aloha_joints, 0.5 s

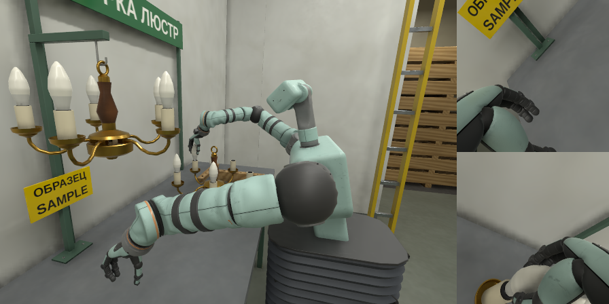R joints 124 65 -96 95 107 -97 117, 623 -218 213, -1 1 -100, 86 -51 -1, 27, tips 13 19 104, 21 59 105, 5 59 105. L joints 46 113 -50 107 104 -37 30, 498 482 86, 0 0 -100, -100 0 0, 45, tips 12 -10 104, 20 -68 105, 6 -68 105. Torso joints 154. Base. Camera 162 852 498, 25 -94 -24, -97 -26 2
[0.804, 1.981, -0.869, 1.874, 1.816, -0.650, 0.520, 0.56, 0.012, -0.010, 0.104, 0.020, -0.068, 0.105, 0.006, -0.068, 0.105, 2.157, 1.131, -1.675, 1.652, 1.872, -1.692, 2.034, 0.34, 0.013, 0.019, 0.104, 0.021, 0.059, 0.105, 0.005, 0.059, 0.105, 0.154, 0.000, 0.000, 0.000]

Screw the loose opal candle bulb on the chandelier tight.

[0.803, 1.983, -0.868, 1.878, 1.815, -0.648, 0.523, 0.56, 0.012, -0.011, 0.104, 0.020, -0.069, 0.105, 0.005, -0.068, 0.105, 2.332, 0.821, -2.010, 1.308, 2.383, -2.049, 2.779, 0.38, 0.012, 0.018, 0.104, 0.020, 0.061, 0.105, 0.005, 0.061, 0.105, 0.154, 0.000, 0.000, 0.000]
